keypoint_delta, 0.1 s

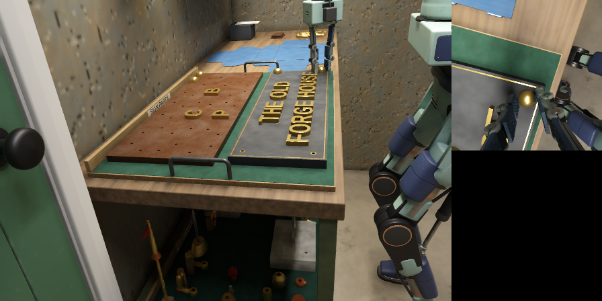R 260 299 1096, 0 100 -1, 96 0 27, 29. Base. Camera 1202, -4 46 89, 100 9 0

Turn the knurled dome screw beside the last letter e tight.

R501500499510501516488500486 B500500500
